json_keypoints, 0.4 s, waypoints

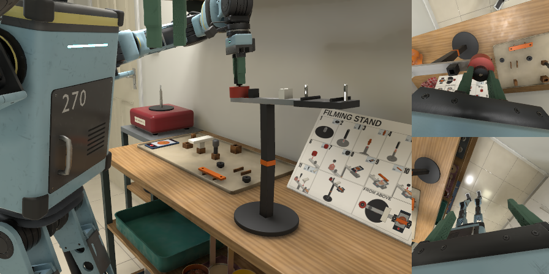R 373 -216 495, 0 0 -100, 0 -100 0, 110. L 423 258 379, 8 -9 -99, -40 91 -11, 29. Base. Camera 556 -756 498, -21 94 -27, 97 22 0
{"right": {"points": [372.8, -216.1, 614.7, 373.0, -151.2, 494.7, 373.2, -281.2, 494.8]}, "left": {"points": [413.9, 268.0, 498.2, 413.3, 279.9, 376.3, 432.8, 235.4, 381.7]}, "base": [0.0, 0.0, 0.000]}

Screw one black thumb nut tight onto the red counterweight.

{"right": {"points": [372.4, -216.2, 614.9, 373.0, -151.3, 494.9, 373.1, -281.3, 495.0]}, "left": {"points": [413.9, 268.7, 498.2, 433.0, 276.9, 378.0, 412.6, 238.2, 380.1]}, "base": [-0.1, 0.2, 0.000]}
